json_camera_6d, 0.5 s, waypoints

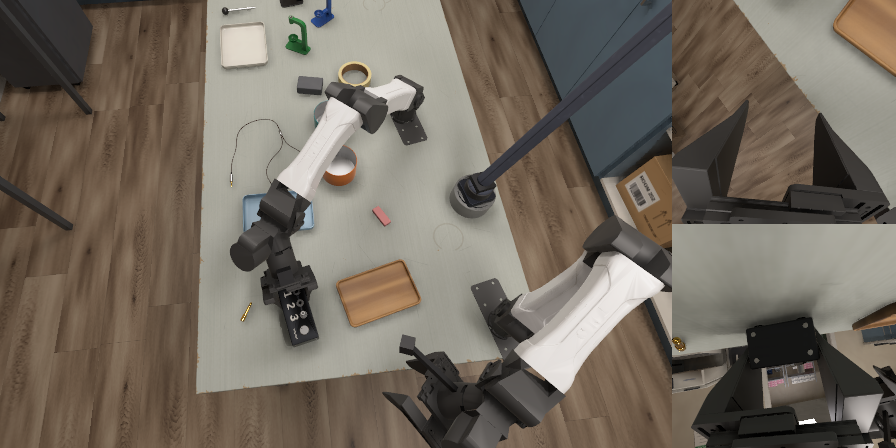R -93 167 868, 23 92 33, 95 -29 14, 58. L 117 282 716, -49 31 82, 64 -51 58, 75. Camera 882, 1 -40 -92
{"right": {"position": [-0.093, 0.167, 0.868], "rotation": [-0.219, -0.277, 0.936, 0.948, -0.288, 0.136], "gripper": 0.058}, "left": {"position": [0.117, 0.282, 0.716], "rotation": [-0.594, -0.803, -0.051, 0.640, -0.509, 0.575], "gripper": 0.075}}

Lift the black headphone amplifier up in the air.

{"right": {"position": [-0.079, 0.128, 0.803], "rotation": [-0.338, -0.262, 0.904, 0.934, -0.213, 0.287], "gripper": 0.048}, "left": {"position": [0.115, 0.219, 0.676], "rotation": [-0.361, -0.932, -0.005, 0.678, -0.266, 0.685], "gripper": 0.047}}
